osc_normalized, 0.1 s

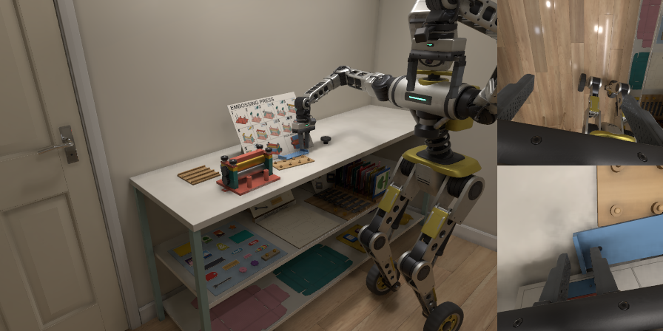R 302 -455 38, 0 10 -99, 98 18 2, 26. L 458 317 442, 0 0 -100, 0 -100 0, 110. Base. Camera 1242 920 622, -39 -84 -38, -90 43 -5

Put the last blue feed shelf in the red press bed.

[0.000, 0.003, -0.034, 0.000, 0.000, 0.000, 0.52, 0.000, 0.000, 0.000, 0.000, 0.000, 0.000, -1.00, 0.000, 0.000, 0.000]
